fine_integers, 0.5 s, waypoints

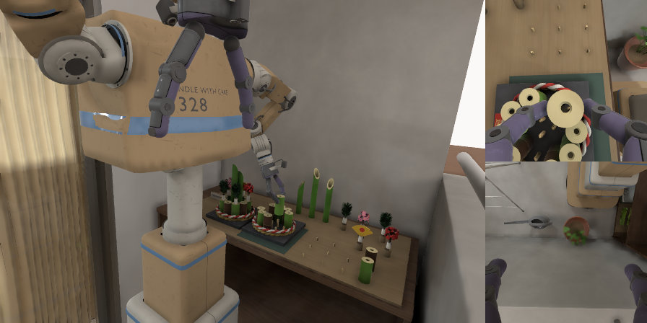R 324 -248 535, 0 0 -100, 0 100 0, 126, tips 0 -74 146, 0 74 147. L 87 425 180, 47 1 -88, 2 -100 0, 31, tips 0 24 146, 0 -24 146. Base. Camera 533 -480 560, -56 80 -23, 81 59 5
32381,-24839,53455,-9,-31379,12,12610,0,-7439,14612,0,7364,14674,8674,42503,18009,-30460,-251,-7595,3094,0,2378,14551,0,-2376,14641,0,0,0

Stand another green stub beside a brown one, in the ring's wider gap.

32339,-24853,53475,-9,-31395,2,12610,0,-7436,14613,0,7360,14675,8458,42298,14230,-30230,-245,-7483,1600,0,1589,14309,0,-1102,14263,12,4,-1
